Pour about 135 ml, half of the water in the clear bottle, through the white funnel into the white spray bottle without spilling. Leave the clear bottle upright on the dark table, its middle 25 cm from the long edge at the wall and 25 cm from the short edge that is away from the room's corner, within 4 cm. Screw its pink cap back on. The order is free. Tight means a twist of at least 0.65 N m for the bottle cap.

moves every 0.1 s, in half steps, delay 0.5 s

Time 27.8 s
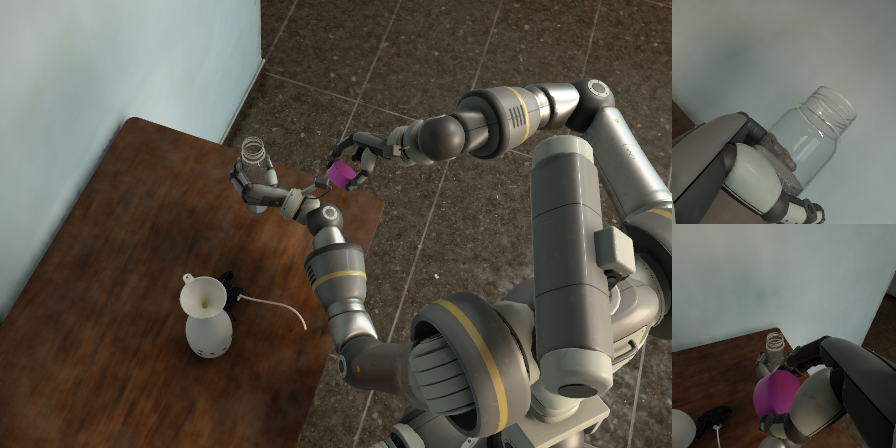C560 R521787442449578464451508587041t512513604i520566606m505568606r491536547l482536543e626768470 L475828475450491586582525551032t519502604i516455604m504459594r491464593l481462589e534838375

Rt504537486 L510496475500494500500e498506480
Rt504538486i498479495m499480494 L518492454500490498500e488510461
Rt504539485 L524488438500488498500e487512447
Rm500480494 L531490423500486500500e505518439
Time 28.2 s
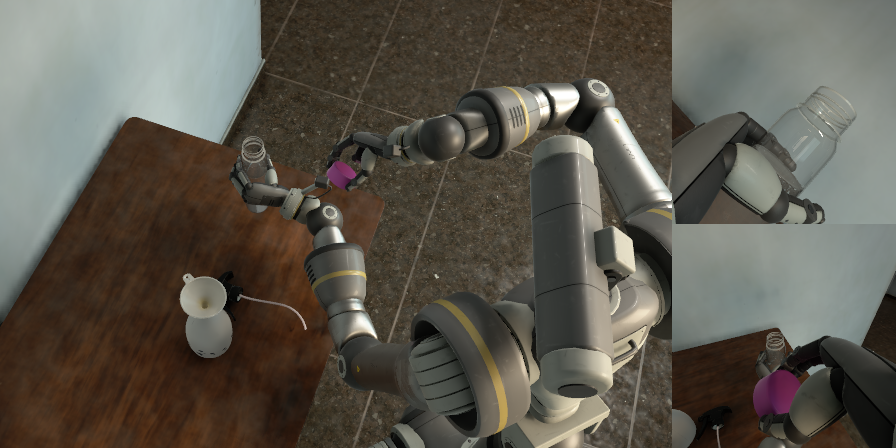C560 R521787442449578464451508587041t513513604i520566606m506568606r491536547l482536543e626768470 L475828475450491586582525551032t519502604i516455604m504459594r491464593l481462589e534838375

Rt504540484i498478494m500479493 L536486412500482500500e522520438
Rt504541483 L536486408500480500500
L534486409500482500500e522512438
Rt504538486i497480495m500481494 L532488409500482500500e516508436
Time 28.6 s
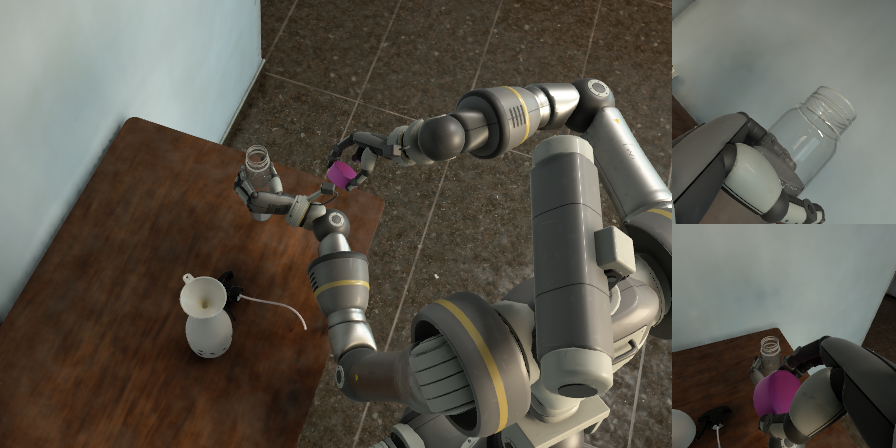C560 R521787442449578464451508587041t513513604i520566605m505567605r491536547l482536543e626768470 L478827466444491583579525556032t519502604i516455604m504459594r491464593l481462589e533840367

Rt504533490i497483497m501483496 L528490407500480502500e522508438
Ri497483496 L524492405498478502500e527506439
L518494406496478500500e526502437
L515494404496480500500e524496436
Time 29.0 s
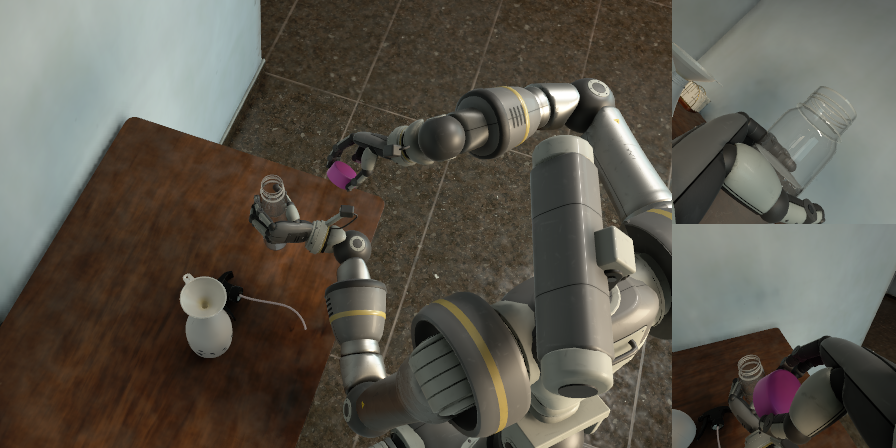C560 R521787442449578464451508587040t512513604i521566605m505567605r491536547l482536543e626768470 L486824446434491574571524566032t519502604i516455604m504459594r491464593l481462589e538844352

Rt503535488i498482496m499483495 L513496402494480501500
L509496405492478501500
Rt504536487m499482495 L504496407492478501500
L492496410488480499500
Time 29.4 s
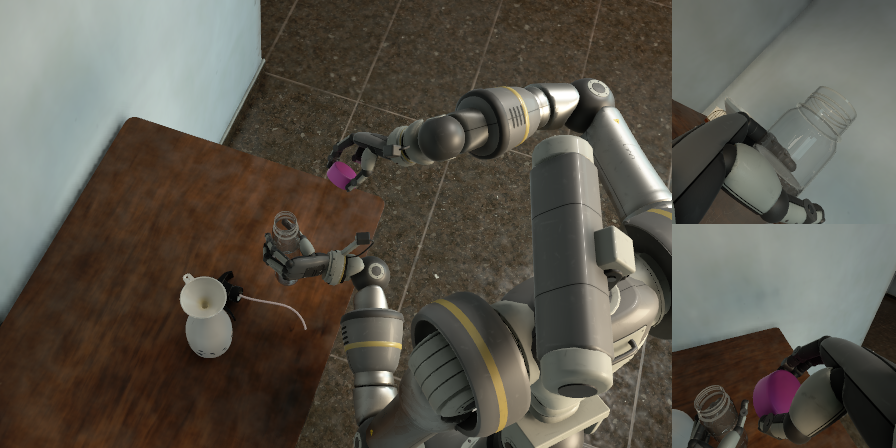C560 R521787442449578464451508587041t513513604i520566605m506567606r491536547l482536543e626768470 L491823424423492563560526576032t519502604i516455604m504459594r491464593l481462589e543845338

Rt504538486i498481495m500481494 L478496414482480500500e498478436
L466496417476482498500
Rt503539485i498479495 L459496419472482497500
Rm500480493 L455496426472484497500
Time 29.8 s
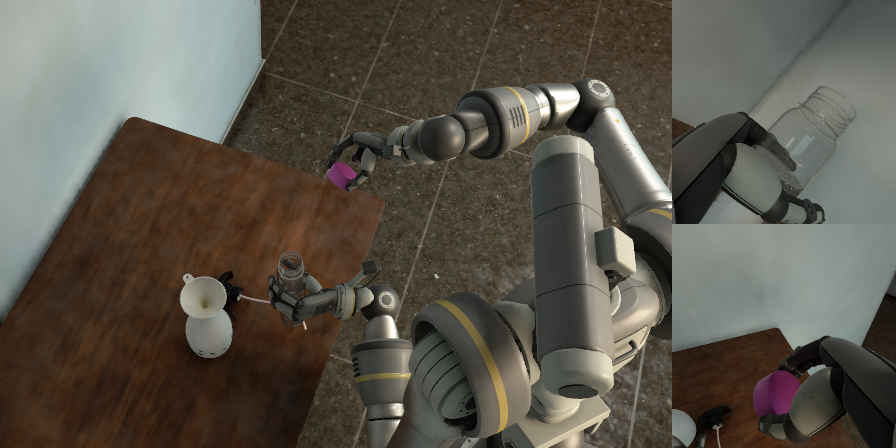C560 R521787442449578464451509587041t513513604i520566605m505567606r491536547l482536543e626768469 L493822403414495551547531583032t519502604i516455604m504459594r491464593l481462589e549842323

Rt504540484 L452496436472484497500
Rt504541483i498478495m500479493 L449496450469488495500e475474464
Rt504542482 L449496465467490493500e467476471
Ri498477494 L446496477465492493500
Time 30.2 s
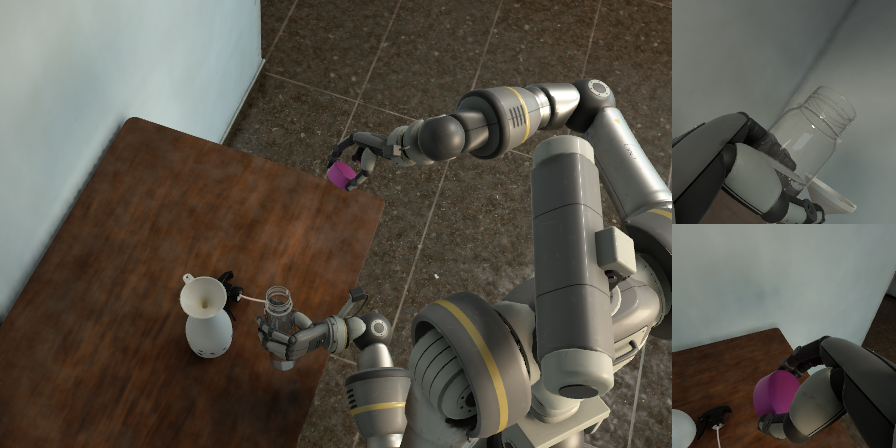C560 R521787442449578464451508587041t513513604i520566605m505567606r491536547l482536543e626768469 L486822383408504539536545582032t519502604i516455604m504459594r491464593l481462589e548837309

Rt504543482m499478493 L447496487465494493500
Rt505544481i497476494 L455496494467496491500
L464496499469496491500
L472496507469498493500
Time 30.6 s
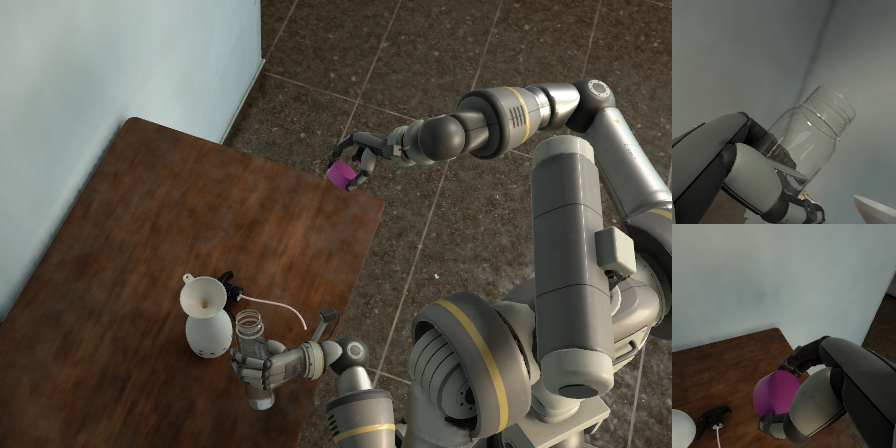C560 R521787442449578464451508587041t513513604i520566605m506567605r491536547l482536543e626768470 L475821371405515528531562572032t519502604i516455604m504459594r491464593l481462589e542831300

L481496512471500493500
L487496511473500492500
L491494511477500494500
L495496509484500495500
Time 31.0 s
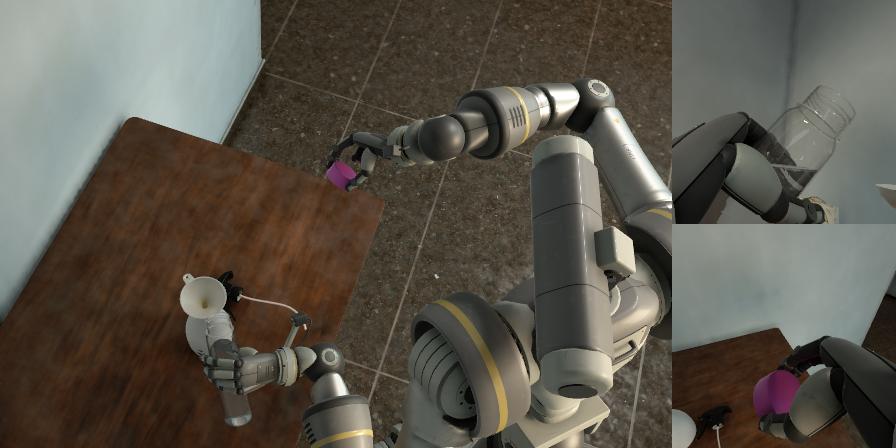C560 R521787442449578464451508587040t513513604i520566605m506567606r491536547l482536543e626768470 L464821369405526519532577556032t519502604i516455604m504459594r491464593l481462589e536828298

L496498504490500497500
L498498502
L500498500498500498500
hold
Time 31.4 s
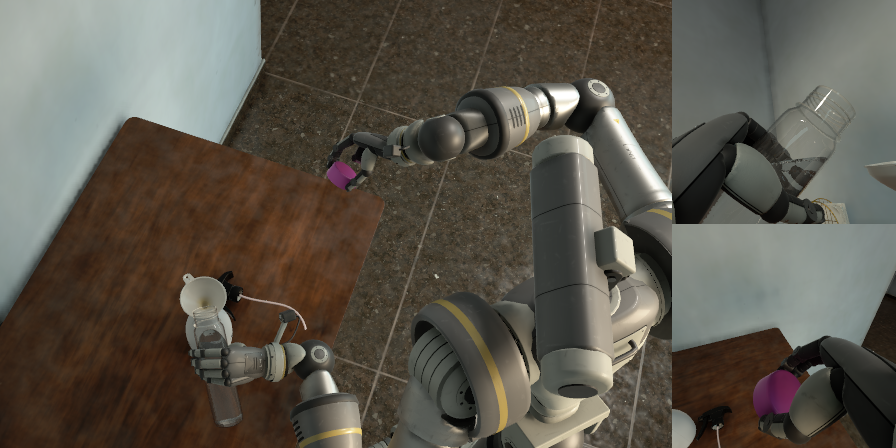C560 R521787442449578464451508587040t513513604i520566605m506567606r491536547l482536543e626768470 L461821372407533513536585539032t519502604i516455604m504459594r491464593l481462589e531826298

hold
L501494506488502497500e486490497
L499490512475502494500
L499488512471502495500
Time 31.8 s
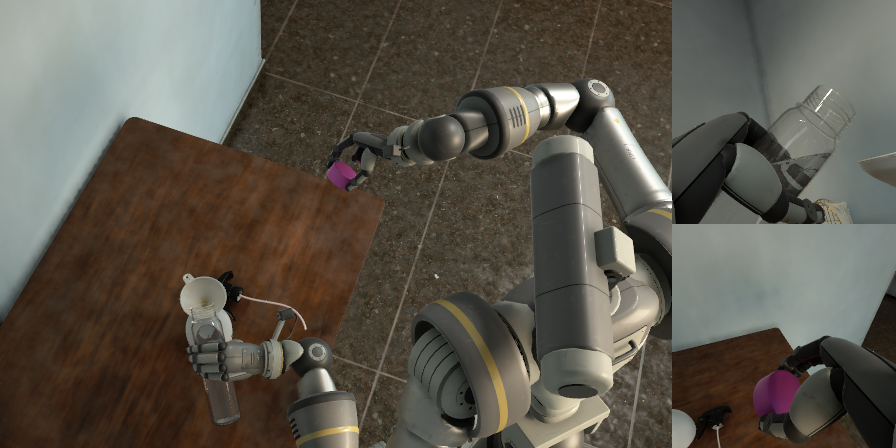C560 R521787442449578464451508587040t513513604i520566605m506567606r491536547l482536543e626768470 L460821372407535511537586535032t519502604i516455604m504459594r491464593l481462589e530826298

L499488512471504493500
L499490508471502493500
L500492502473500494500
L502492500479500494500
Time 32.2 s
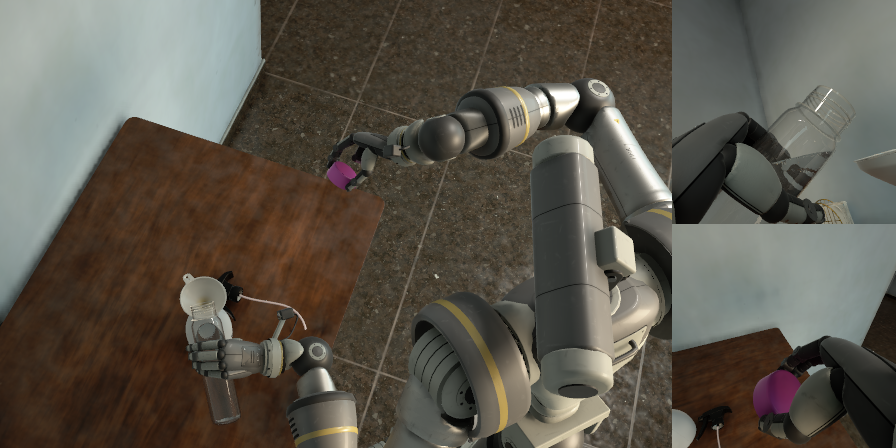C560 R521787442449578464451508587040t513513604i520566605m506567606r491536547l482536543e626768469 L460820373408538509539588527032t519502604i516455604m504459594r491464593l481462589e528824298

L500494500488500495500
L500496500492500497500
L500494500494500499500
L500496500496500498500
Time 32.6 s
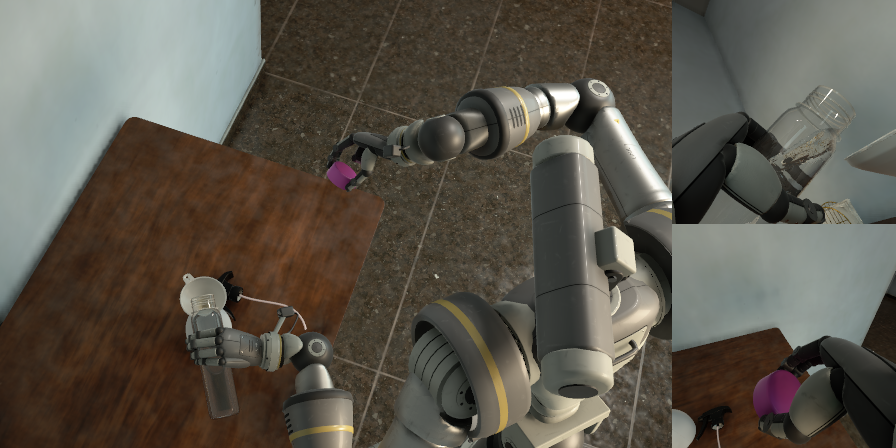C560 R521787442449578464451508587040t513513604i520566605m506567606r491536547l482536543e626768469 L460818375410543501543590508032t519502604i516455604m504459594r491464593l481462589e524821297

L502498500496500498500
L502498500
hold
L500498500498500498500
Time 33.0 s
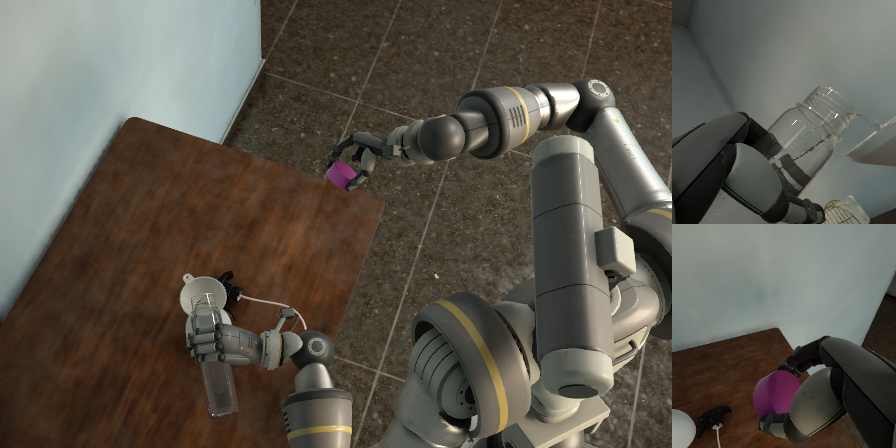C560 R521787442449578464451508587040t513513604i520566605m506567606r491536547l482536543e626768469 L460817375411545498545589501032t519502604i516455604m504459594r491464593l481462589e523820296

hold
hold
L500498500498500500500
hold
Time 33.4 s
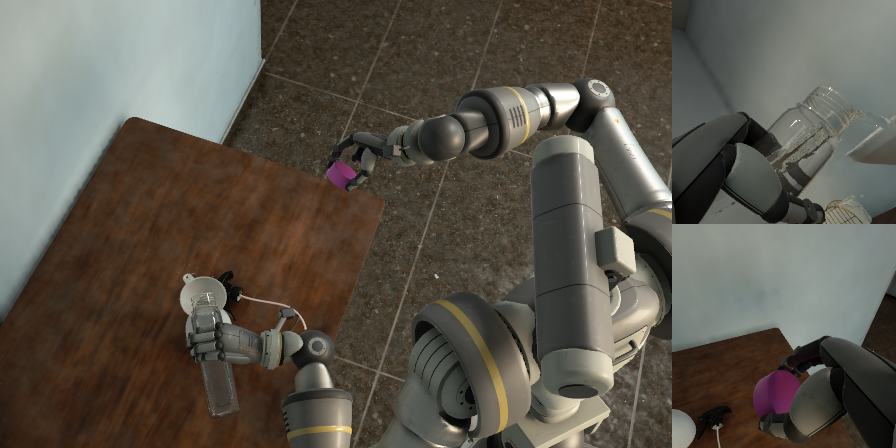C560 R521787442449578464451508587040t513513604i520566605m506567606r491536547l482536543e626768469 L460817375411545497545589500032t519502604i516455604m504459594r491464593l481462589e522820296

L500498500498500498500
L502498500496500498500
hold
hold
